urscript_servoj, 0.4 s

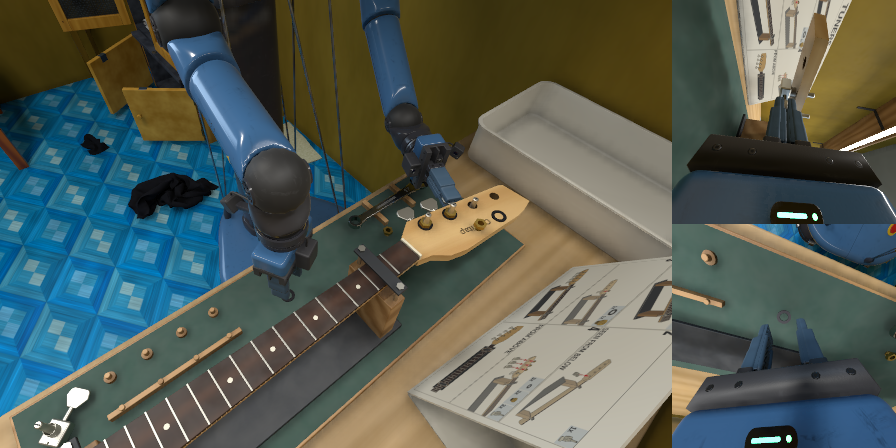R joints 12 1 88 0 -89 -39, 433 -288 67, 0 0 -100, -46 89 0, 35. L joints -24 -4 60 -4 35 -87, 507 18 116, 90 -44 -1, 0 0 100, 4. Torso joints 830. Base. Camera 697 -456 605, -44 44 -78, 66 75 6
servoj([0.2028, 0.0154, 1.5432, 0.0008, -1.5584, -0.6777]) # right
rq_move(159) # right
servoj([-0.4163, -0.0784, 1.0392, -0.0619, 0.6061, -1.5200]) # left
rq_move(245) # left
set_torso([0.830])
set_base([0.000, 0.000, 0.0000])

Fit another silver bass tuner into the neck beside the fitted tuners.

servoj([-0.4174, -0.1006, 1.0979, -0.0635, 0.5703, -1.5179]) # left
rq_move(255) # left
set_base([0.000, 0.000, -0.0002])
